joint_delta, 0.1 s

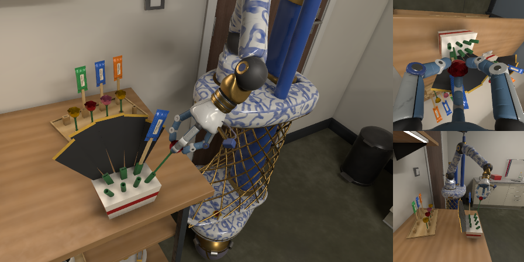R joints -48 29 9 97 -50 53 107, 475 348 227, 56 -17 -81, 76 -30 58, 31, tips 0 -24 146, 20 11 146, -21 12 146. Torso joints 576. Base. Camera 778 870 762, -44 -65 -62, -87 47 12

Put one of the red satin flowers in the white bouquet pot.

R499498499509497495505485t500504499i495497498m505497498
